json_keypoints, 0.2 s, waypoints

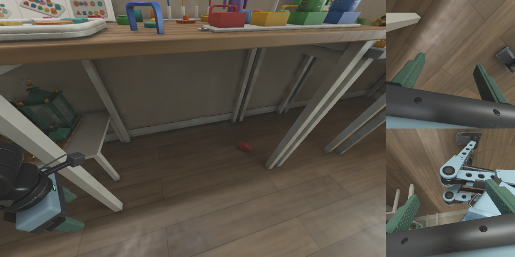R 211 -404 676, -9 49 -87, -98 -18 0, 108. L 460 285 522, 1 -1 -100, -80 -60 0, 80. Base. Head -7 43. Camera 327 -10 904, 72 -9 -68, -12 -99 0
{"right": {"points": [221.0, -463.2, 780.2, 273.5, -393.0, 676.3, 147.6, -415.5, 676.2]}, "left": {"points": [458.9, 285.9, 641.6, 420.2, 255.1, 521.5, 499.9, 314.7, 521.7]}, "base": [0.0, 0.0, 0.000], "head": [-0.122, 0.752]}

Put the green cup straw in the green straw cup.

{"right": {"points": [221.1, -462.2, 781.3, 273.5, -393.0, 676.7, 147.7, -415.3, 676.9]}, "left": {"points": [454.1, 309.1, 591.6, 429.6, 266.0, 471.5, 482.9, 350.1, 471.7]}, "base": [0.4, 0.1, 0.000], "head": [-0.122, 0.753]}
